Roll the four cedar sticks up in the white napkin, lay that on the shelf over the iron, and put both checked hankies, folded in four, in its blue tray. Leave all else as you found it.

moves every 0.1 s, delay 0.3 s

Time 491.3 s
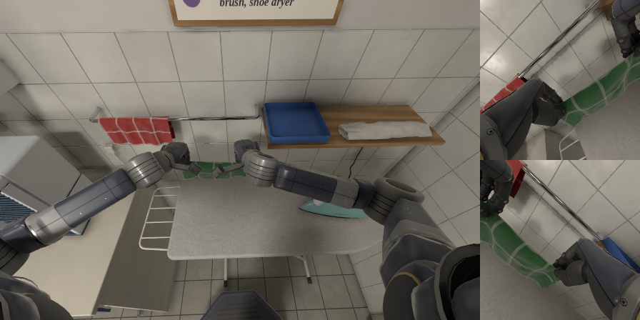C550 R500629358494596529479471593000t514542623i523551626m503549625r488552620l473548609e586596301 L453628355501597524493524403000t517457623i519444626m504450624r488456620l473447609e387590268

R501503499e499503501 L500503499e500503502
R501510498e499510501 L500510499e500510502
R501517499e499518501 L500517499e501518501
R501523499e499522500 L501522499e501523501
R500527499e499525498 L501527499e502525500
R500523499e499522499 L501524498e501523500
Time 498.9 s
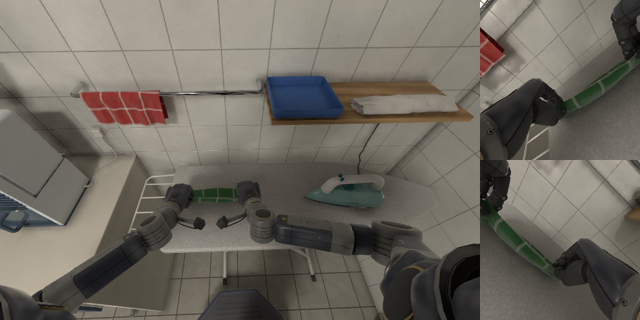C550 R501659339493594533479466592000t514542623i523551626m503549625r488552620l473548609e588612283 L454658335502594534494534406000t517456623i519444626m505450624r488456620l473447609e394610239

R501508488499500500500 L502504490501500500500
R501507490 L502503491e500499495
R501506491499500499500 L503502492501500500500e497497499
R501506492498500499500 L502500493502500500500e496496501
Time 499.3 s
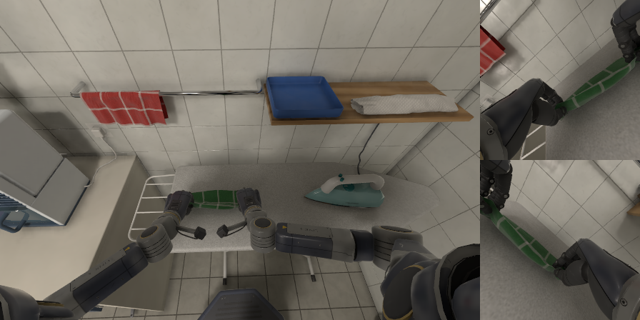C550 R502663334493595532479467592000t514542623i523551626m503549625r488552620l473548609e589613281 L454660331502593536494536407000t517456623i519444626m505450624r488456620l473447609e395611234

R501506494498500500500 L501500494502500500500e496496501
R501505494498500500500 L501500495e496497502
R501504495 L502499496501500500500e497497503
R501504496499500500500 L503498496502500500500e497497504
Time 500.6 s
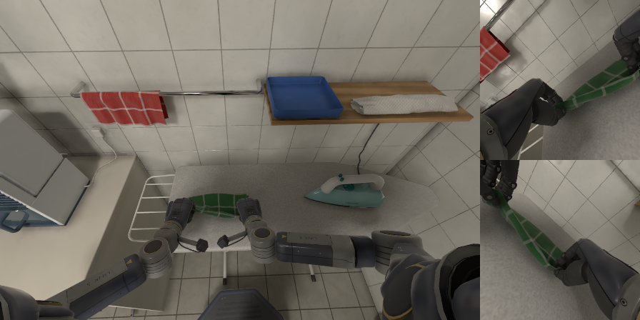C550 R502669328494596527479472594000t514542623i523551626m503549625r488552620l473548609e589614279 L456661326502591540494540409000t518456623i519444626m505451624r488456620l473447609e392608234

R501500498496500499500t500484501i497515500m501516500r500510500l500515500
R501499497496500499500t502482503i499516500m500514500r500509501
R500499497496500499500t500490501i498509500m500506500l501506499
R500499497495500499500t500497500i498503500l500505499
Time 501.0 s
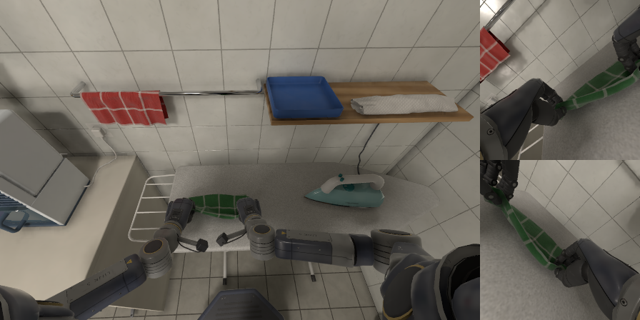C550 R502669327495598522478478595002t515540622i523555626m504558625r488560621l471559610e588614280 L456661326502591540494540409000t518456623i519444626m505451624r488456620l473447609e392608234

R500500496495500499500i499499500m500499500
R501500495495500499500
R501500494495500499500
R501499495495500499500
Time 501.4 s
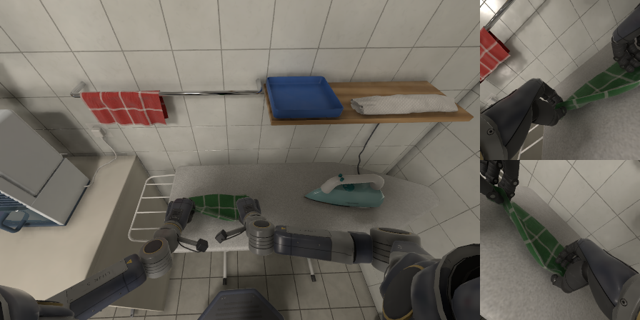C550 R502669325497599515478485596025t515527624i521567626m504567625r488567622l472568609e588614281 L456661326502591540494540409000t518456623i519444626m505451624r488456620l473447609e392608234

R500499495495500499500
R500500494496500499500
R501500494
R501499493498500500500
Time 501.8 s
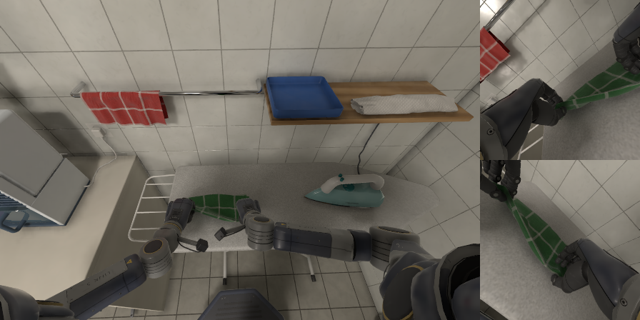C550 R503669323499600507478493597025t515527624i521566626m504566625r488567622l472569609e588614281 L456661326502591540494540409000t518456623i519444626m505451624r488456620l473447609e392608234

R501499493498500500500
R501500493498500499500
R501500493498500499500
hold
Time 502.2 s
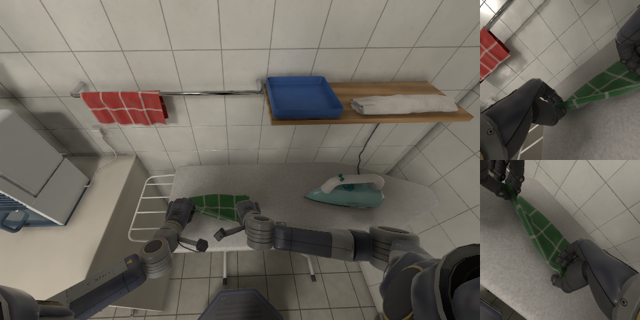C550 R503669320499600503478497598025t515527624i521566626m504566625r488567622l472569609e587614281 L456661326502591540494540409000t518456623i519444626m505451624r488456620l473447609e392608234

hold
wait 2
R500494499500498500500t500496500i500505500m500505500r500505500l500504500
R500489498500496500500t500490500i500511500m500511500r500511500l500510500
R500487499500496500500
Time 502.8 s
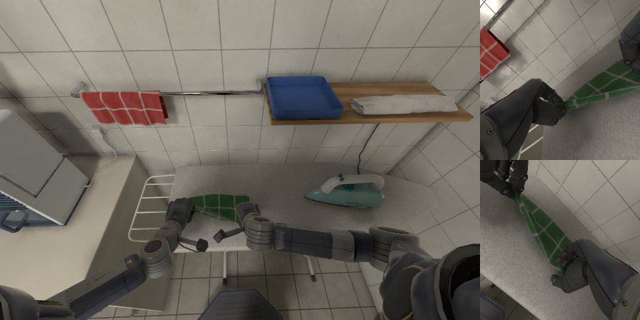C550 R503669319500600501478500598025t515527624i521566626m504566625r488567622l472569609e587614281 L456661326502591540494540409000t518456623i519444626m505451624r488456620l473447609e392608234

R500488499500496500500l500506500
R500488499500495500500e504492508
R499488500500495500500
R498488501500492500500
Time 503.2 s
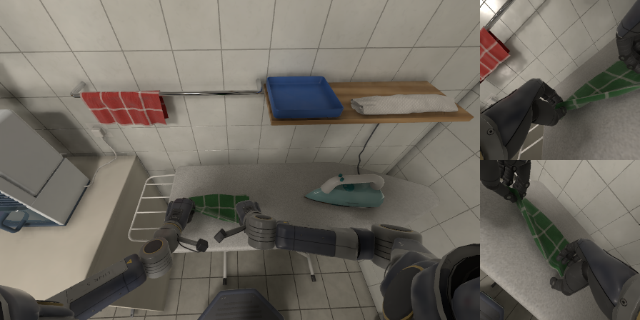C550 R503665319500600501474500597042t515519624i521576626m504576625r488576622l472578609e588613282 L456661326502591540494540409000t518456623i519444626m505451624r488456620l473447609e392608234

R498488503500488500500
R497487506500486500500
R496486508500486501500
R495487510500486501500
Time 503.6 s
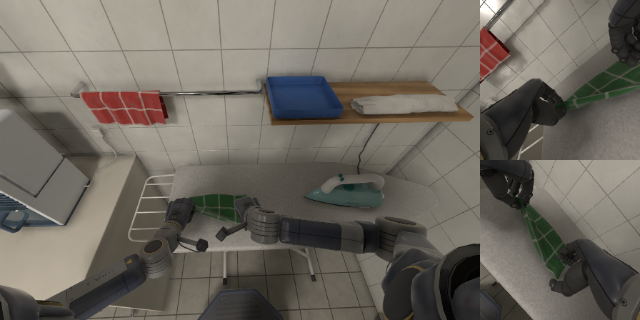C550 R502660319500600500465500594045t515517624i521577626m504577625r488578622l472580609e590609286 L456660326502591540494540409000t518456623i519444626m505451624r488456620l473447609e392608234

R494488511500486500500
R493489512500486500500
R492490512500486500500e500476519
R493493511500487500500e499476518
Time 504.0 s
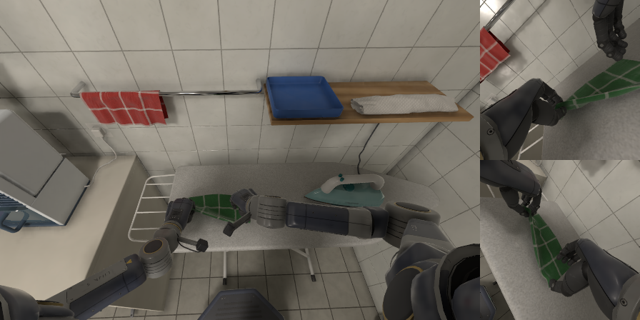C550 R500654323500600500445500584046t515517624i521577626m504577625r488578622l472580609e594601292 L456660326502591540494540409000t518456623i519444626m505451624r488456620l473447609e392608234

R493495510500487500500
R492497509500487500500
R492499508500487501500
R492500508500487501500
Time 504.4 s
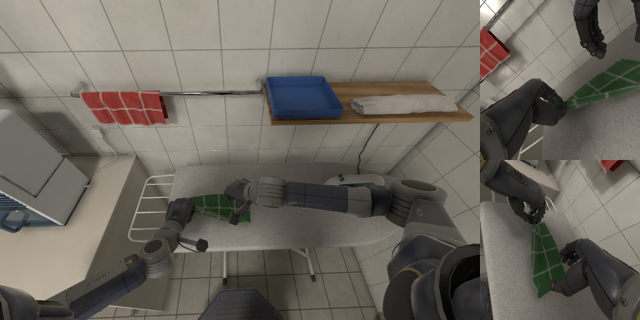C550 R497651328500600500429500570046t515517624i521577626m504577625r488578622l472580609e594591300 L456661326502591540494540409000t518456623i519444626m505451624r488456620l473447609e392608233

R491500508500487500500
R490499508500487500500
R490499508500488500500
R490499508500488500500
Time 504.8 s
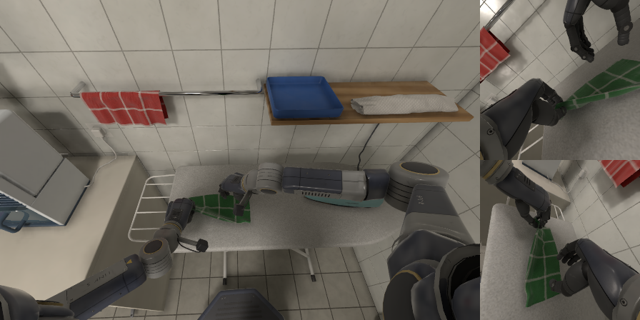C550 R493650332500600500416500554046t515517624i521577626m504577625r488578622l472580609e591584305 L456661326502591540494540409000t518456623i519444626m505451624r488456620l473447609e392608233

R489500508500487500500
R488499508500487501500e485496509
R487499507500487501500
R487499507501487500500
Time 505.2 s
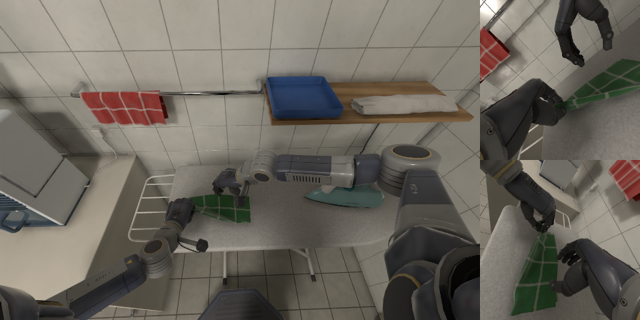C550 R488650336501600500407501537046t515517624i521577626m504577625r488578622l472580609e586577311 L456661326502591540494540409000t518456623i519444626m505451624r488456620l473447609e392608233

R487500507501487500500
R487500507500487500500
R487499506500488500500
R492499503500493500500
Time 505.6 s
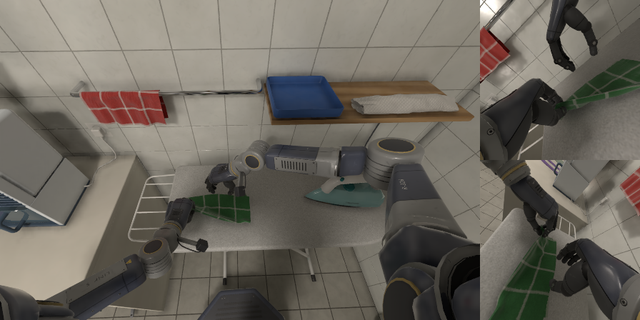C550 R482650340500600500401500517046t515517624i521577626m504577625r488578622l472580609e579577314 L456660325502591540494540409000t518456623i519444626m505451624r488456620l473447609e392608233

hold
hold
hold
R493500497499500501500 L501499498
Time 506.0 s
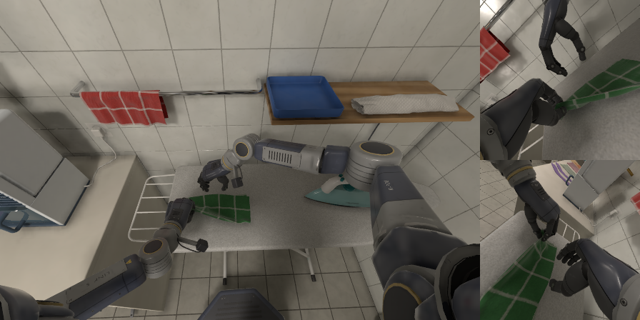C550 R477650343500600500400500501046t515517624i521577626m504577625r488578622l472580609e572581315 L456660325502591540494540409000t518456623i519444626m505451624r488456620l473447609e392608233

R485501496498499500500e484500504 L501499496
R482501495498499500500e481499505 L501500495
R482501495498499500500 L501500496500501500500
R484502495498499500500 L501499496
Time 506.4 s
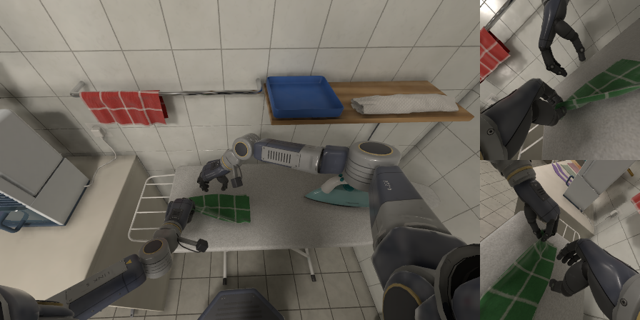C550 R475650343500600499400500501046t515517624i521577626m504577625r488578622l472580609e571581316 L456660325502591540494540409000t518456623i519444626m505451624r488456620l473447609e392608233

R486503496498499500500 L502498495500501500500
R486503495498499500500 L502499494
R486504495498499500500 L502500494500501500500
R487505495498499500500 L501499494e497496502
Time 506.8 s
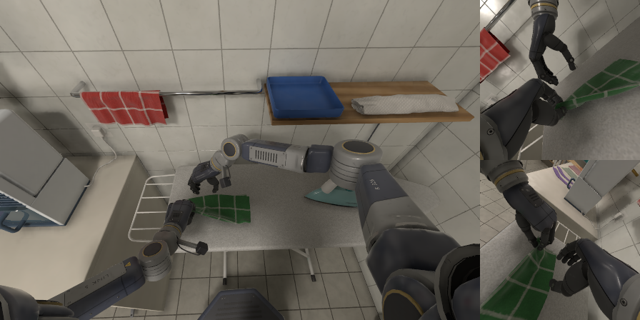C550 R468651341500600496400500499046t515517624i521577626m504577625r488578622l472580609e563582317 L457660324503592540493540409000t518456623i519444626m505451624r488456620l473447609e392607233

R488505496498499500500 L501499495e495495505
R488505496497499500500 L502499495500501500500e495495507
R489506496497499500500 L502499495e494494509
R490507495497499500500 L502499496e491489520
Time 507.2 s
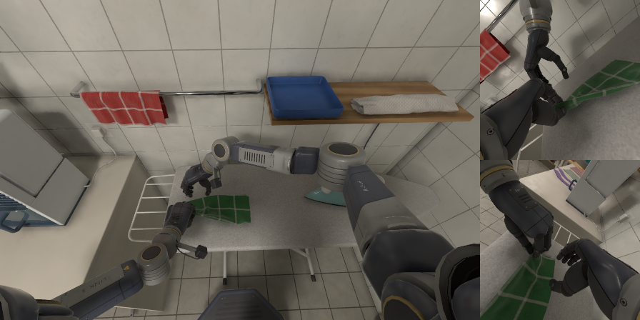C550 R461653339501600492400501497046t515517624i521577626m504577625r488578622l472580609e556584317 L457660322503592540492540409000t518456623i519444626m505451624r488456620l473447609e391606232

R491508496 Li501519492e489485530
R495505497499500501500 L501499499501501500500
Le498496508
hold
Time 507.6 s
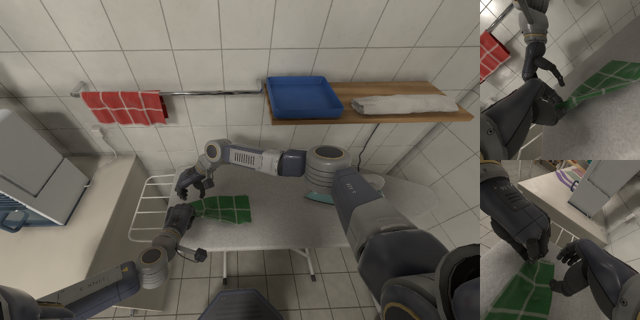C550 R456656338501599487400501496046t515517624i521577626m504577625r488578622l472580609e549586316 L458660320504592540491540409000t518456623i519444626m505451624r488456620l473447609e388602237

hold
hold
L501499499
hold
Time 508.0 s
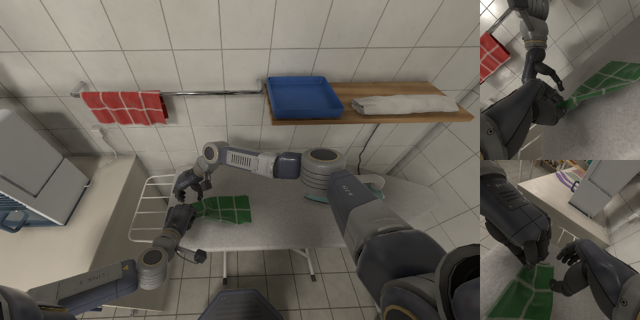C550 R454657337501599486400500496046t515517624i521577626m504577625r488578622l472580609e547587316 L458660320504591541491541409000t519456622i522444626m505451624r488456620l473447609e386599242

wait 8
L499502498498499501500
L497504497496499501500
L497505497495500500500
L497504497495500500500
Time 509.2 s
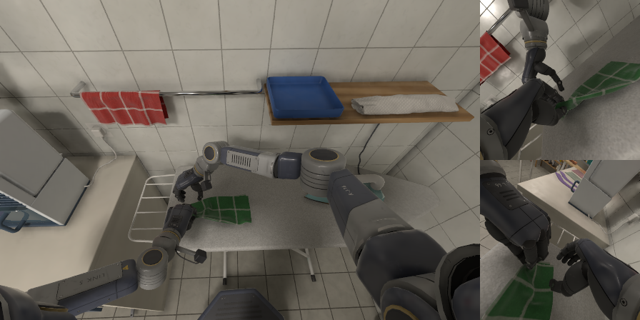C550 R454657337501599486400500496046t515517624i521577626m504577625r488578622l472580609e547587316 L458660320504591541491541409000t519456622i522444626m505451624r488456620l473447609e386599242

L496504496496499501500
L497504496496499501500
L497504496496499501500
L497504497496499501500
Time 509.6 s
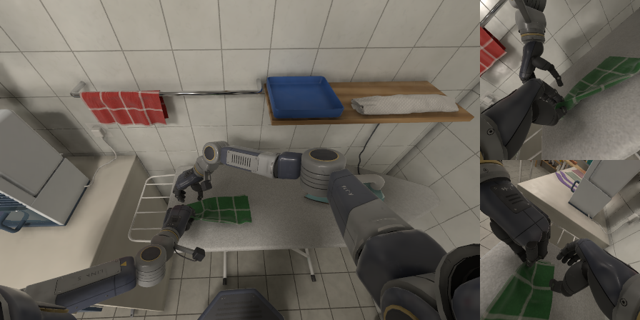C550 R454657337501599486400500496046t515517624i521577626m504577625r488578622l472580609e547587316 L456662319503594534491534406000t519456622i522443626m505451624r488456620l473447609e385598244

L497504497495499500500
L497504496495499500500
L498504495496499500500
L498504495496498501500
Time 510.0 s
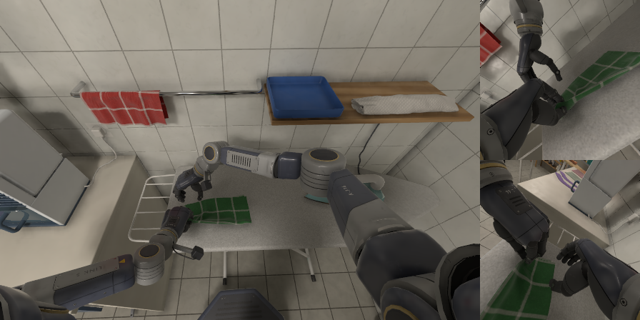C550 R454657337501599486400500496046t515517624i521577626m504577625r488578622l472580609e547587316 L454664317502596528492528404000t518456622i522444626m505451624r488456620l473447609e384597245

L498504495495498501500
L498504495495498500500
L498504495496498500500
L498503495496499501500
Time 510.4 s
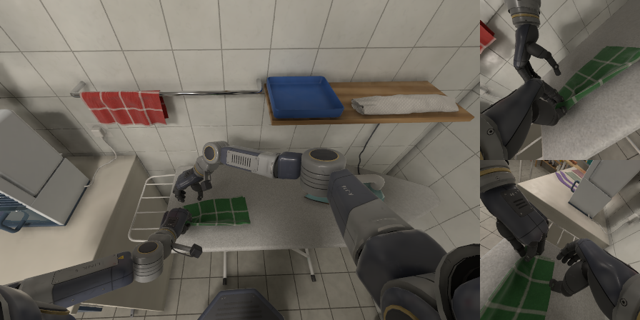C550 R454657337501599486400500496046t515517624i521577626m504577625r488578622l472580609e547587316 L453666315501598521494521402000t518455622i522444626m505451624r488456620l473447609e383595247

L499502496
hold
hold
hold
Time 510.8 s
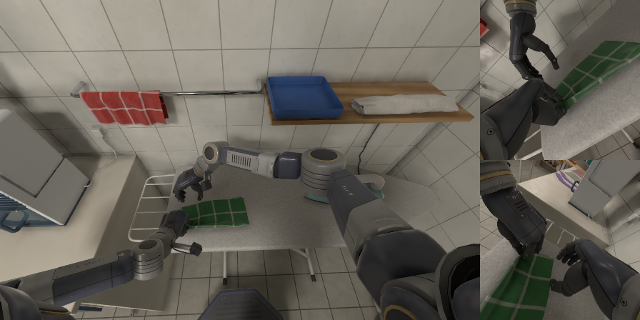C550 R454657337501599486400500496046t515517624i521577626m504577625r488578622l472580609e547587316 L451668313500599514497514401000t518455622i522444626m505451624r488456620l473447609e383594248

L501499499
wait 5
L501500498499499500500t500479490
L501500498498499500500t499488494i498512495m499499499r500494501l500496501
L502499497497500500500t497505500i499499498m499490501r499486502l499491501
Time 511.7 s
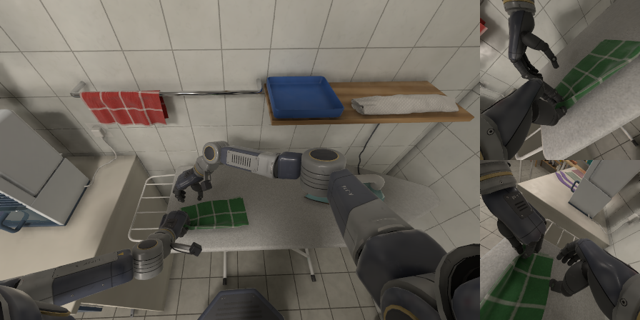C550 R454657337501599486400500496046t515517624i521577626m504577625r488578622l472580609e547587316 L451669313500599514497514401000t518455622i522444626m505451624r488456620l473447609e383594248

L501499497497500500500t497517502i499490499m499483501r499477503l500488500
L501500497497500500500t497520502i500489499m500484501r500483501l500492500
L501500497497500500500t498515502m500491501r501490499l501492500
L501499497497500500500t500506501i500497501
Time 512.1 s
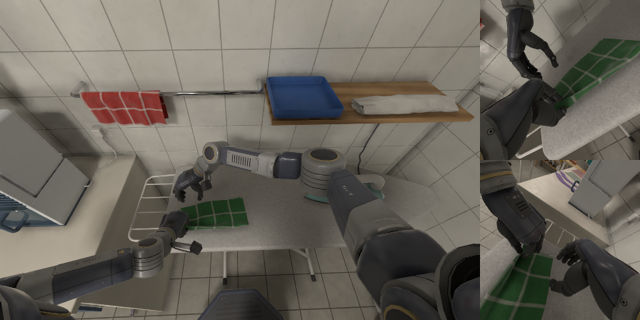C550 R454657337501599486400500496046t515517624i521577626m504577625r488578622l472580609e547587316 L451669312500599510497510401000t517457622i521442625m504445624r487447622l472441610e383594249

L501499495497500501500t500501500l500496500
L502499494497500501500t500499500i500501500
L502500495497500500500
L501500495497500500500
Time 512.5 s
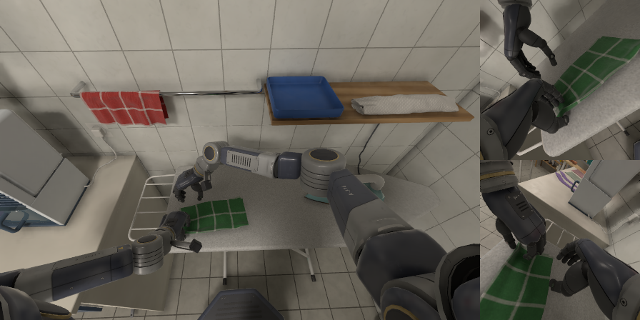C550 R454657337501599486400500496046t515517624i521577626m504577625r488578622l472580609e547587316 L451669311500600506497506400028t515475624i521432626m504432625r488433622l473431610e382592251

L501500495497500500500
L501499494498500500500
L501499493499500500500
L501500492498500500500
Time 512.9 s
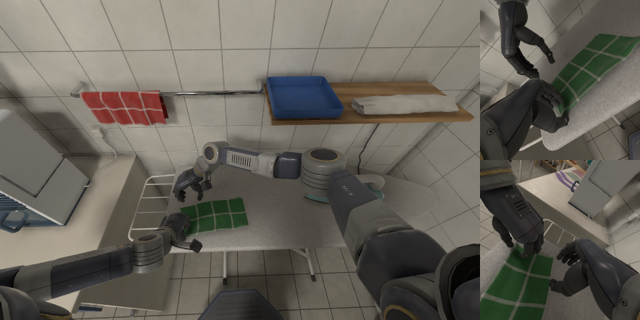C550 R454657337501599486400500496046t515517624i521577626m504577625r488578622l472580609e547587316 L452669309500600501497501400026t515474624i521433625m504432625r488432621l472430609e382592252

L502500492
L502499492499500501500
L501498492499500501500e499497503
L500494494499500500500
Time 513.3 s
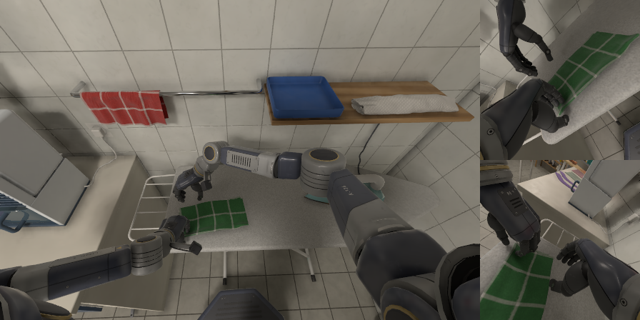C550 R454657337501599486400500496046t515517624i521577626m504577625r488578622l472580609e547587316 L452669306500600498497498400026t515474624i521433625m504432625r488432621l472430609e382591252

L499490496
L499488497
L497486497
L491482498
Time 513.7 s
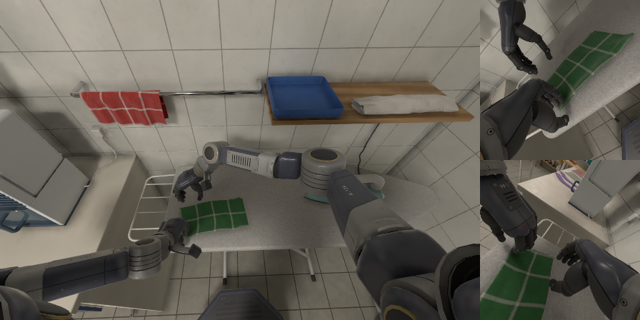C550 R454657337501599486400500496046t515517624i521577626m504577625r488578622l472580609e547587316 L452667303500600497497496400026t515474624i521433625m504432625r488432621l472430609e381589252

L486479500
L483478500
L482477500
L479477501501501500500e490460490
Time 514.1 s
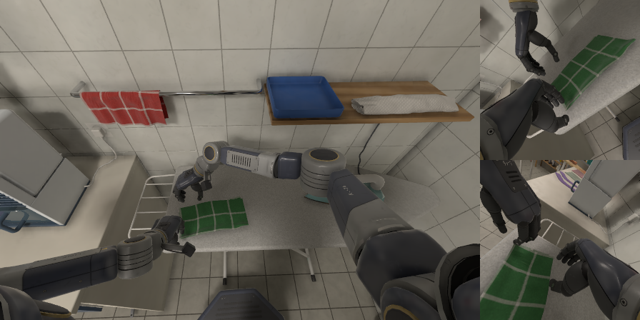C550 R454657337501599486400500496046t515517624i521577626m504577625r488578622l472580609e547587316 L448660303500600497497497400026t515474624i521433625m504432625r488432621l472430609e379584251

L475477502502502500500
L473478502502503500500
R501499499 L474478502502502500500
L478480503502501500500
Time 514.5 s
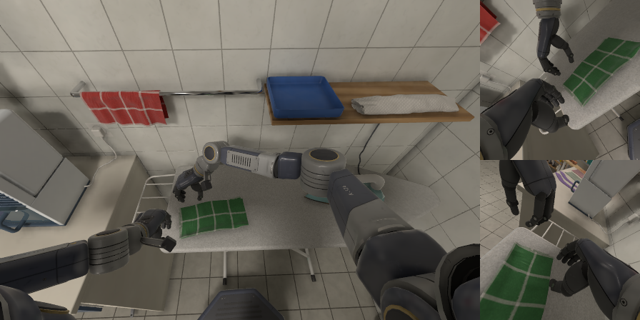C550 R454657337501599486400500496046t515517624i521577626m504577625r488578622l472580609e547587316 L439650303500600498496498400026t515474624i521433625m504432625r488432621l472430609e374569246

L482482503503500500500
L484483503503500500500
L485484503502500500500
L491490502501500500500
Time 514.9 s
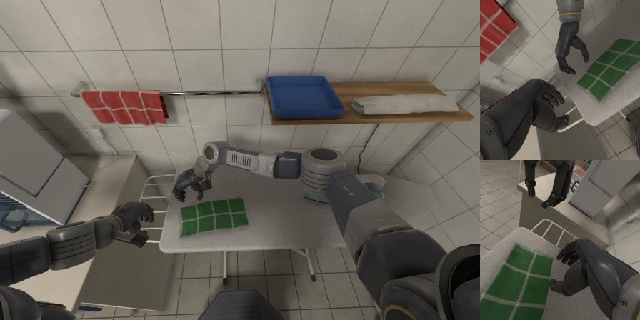C550 R454657337501599486400500496046t515517624i521577626m504577625r488578622l472580609e548587316 L428641305500600501494501400026t515474624i521433625m504432625r488432621l472430609e373550238

L498496500
hold
hold
hold
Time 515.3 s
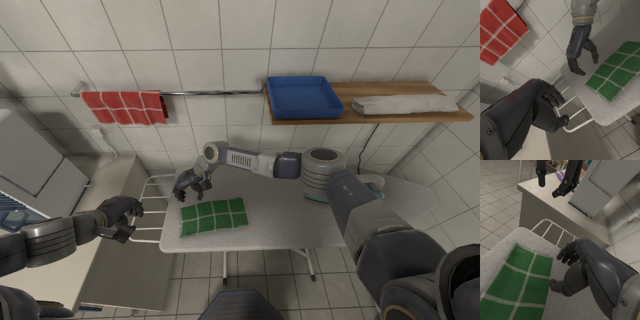C550 R454657337501599486400500496046t515517624i521577626m504577625r488578622l472580609e547587316 L422636306500600503493503400026t515474624i521433625m504432625r488432621l472430609e375540233

hold
L502500499
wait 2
L501500499
hold
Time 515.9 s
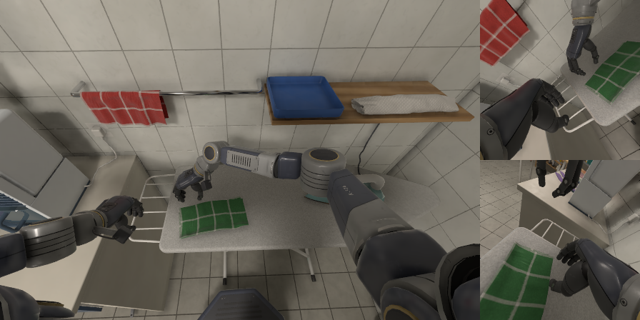C550 R454657337501599486400500496046t515517624i521577626m504577625r488578622l472580609e547587316 L423636306500600503494503400026t515474624i521433625m504432625r488432621l472430609e375540233

hold
R497501490501498499500t500503500i500498500r500496500l500496500
R493503482503497499500t501512499i500493499m500497500
R491503480504496500500t500503500i500498500m500499500e495497501
R492504481504496500500t501512498i500493499m500496499
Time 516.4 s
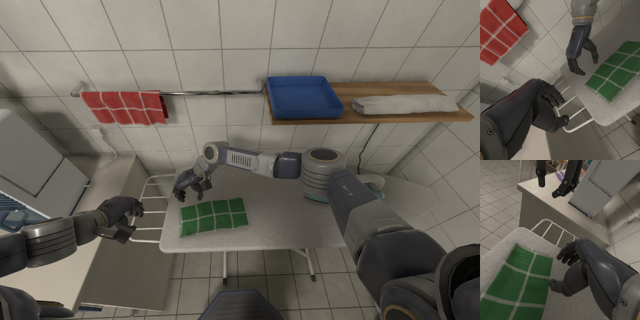C550 R454657337501599486400500496046t515517624i521577626m504577625r488578622l472580609e547587316 L423636306500600503494503400026t515474624i521433625m504432625r488432621l472430609e375541233

R494505483504496500500t499496501i500501500m500498500
R495505484503496499500i500501500
R496506486503496499500
R496506488503496500500
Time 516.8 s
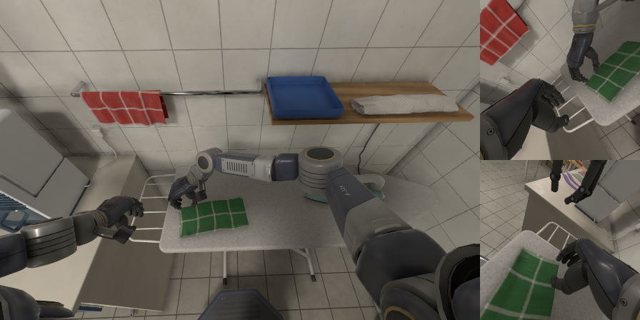C550 R451659330502600491400501490034t516525624i521572625m504575625r488574622l472576609e546586316 L423636306500600503494503400026t515474624i521433625m504432625r488432621l472430609e375541233

R497507489503497500500
R499509490502498500500
R499510491501498501500
R499510493502498501500
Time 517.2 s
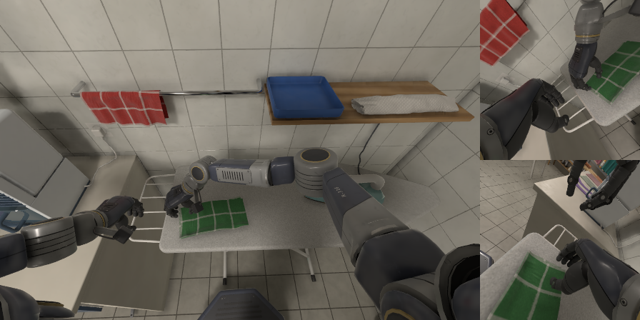C550 R448662324504600496401503484038t515520625i521573625m504574625r488574622l472576609e544587315 L423636306500600503494503400026t515474624i521433625m504432625r488432621l472430609e375541233

R500509494502499500500
R500508495501499500500
R500507498501499500500e497501498
R501506499
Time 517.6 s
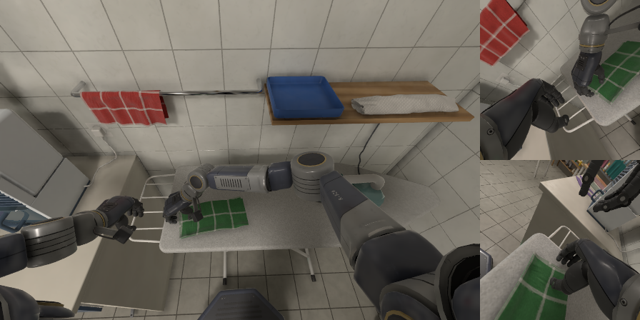C550 R447667321503600499402503481038t515520625i521573625m504574625r488574622l472576609e542589314 L423636306500600503494503400026t515474624i521433625m504432625r488432621l472430609e375541233

R501504499
R501503499
R502503499
hold
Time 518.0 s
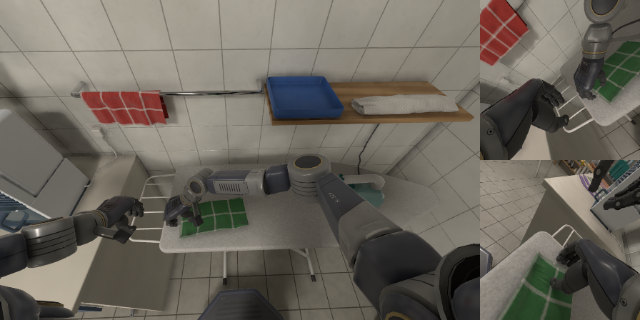C550 R447670320503600501402504480038t515520625i521573625m504574625r488574622l472576609e541590313 L423636306500600503494503400026t515474624i521433625m504432625r488432621l472430609e375541233

hold
R503503499t500506500i500497501m500496501r500494500l500494500
R504503500
R505503500t500506500i500496500m500495500r500494500l500495500
R506504500t500505500i500493500m500494500r500494500l500495500
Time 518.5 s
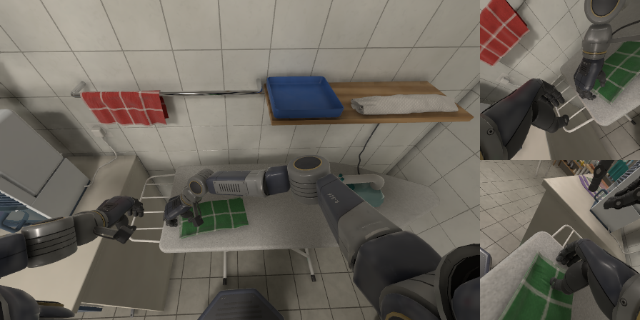C550 R446670320503600501402503480037t515520625i521572625m504573625r488574622l472576609e541591313 L423636307500600503494503400026t515474624i521433625m504432625r488432621l472430609e375541233

R507504500t500505500m500494500r500494500l500495500
R507504500t500505500m500494500r500494500l500495500
R506504500t500505500i500491499m500494500r500494500l500495500
R506504500t500505500i500491499m500494500r500494500l500495500
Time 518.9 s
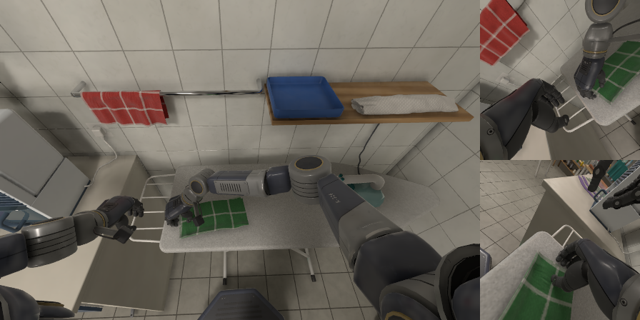C550 R447670320502600500402502480027t515527625i521572626m504568626r488566622l472569609e542591314 L423636307500600503494503400026t515474624i521433625m504432625r488432621l472430609e375541233

R506504499t500505499i500492499m500494499r500494500l500495500
R506504499t500505500i500493500m500494500r500494499l500495500
R506503500t500505500i500494500m500494500r500494499l500495500
R507504500t500504500i500493499m500495500r500494500l500495500
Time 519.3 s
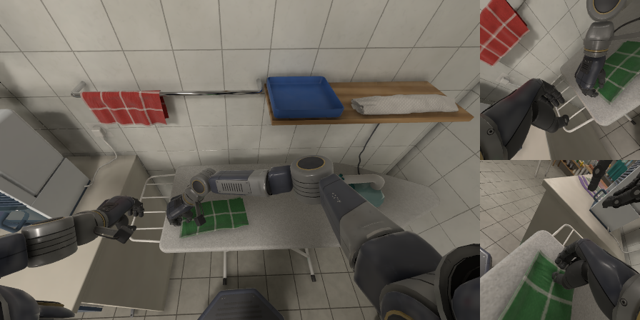C550 R448670320502600500402502480014t515533625i521564626m504560626r488559622l472562609e543591314 L423636307500600503494503400026t515474624i521433625m504432625r488432621l472430609e375541233

R507504500t500505500i500492499m500494499r500495500l500495500
R506504500t500505500i500492499m500494499r500496500l500495500
Rt500506499m500493499l500495500
Rt500502499i499492498m500498499l500496500
